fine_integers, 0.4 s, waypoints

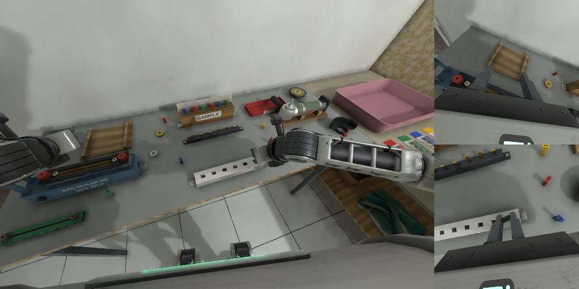R 392 -185 86, 51 10 -86, 20 -98 0, 17. L 427 397 192, 74 35 -57, 42 -91 0, 60. Base. Head -6 52. Camera 115 -8 516, 61 -6 -79, -10 -99 0
39248,-18537,8567,-29633,-3075,-8234,1691,42715,39678,19200,-25577,-5664,-13382,6016,0,0,0,-1037,9079

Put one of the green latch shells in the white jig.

39278,-18460,8591,-29640,-3078,-8224,0,42631,39719,19195,-25588,-5655,-13378,6016,185,3,18,-1040,9076
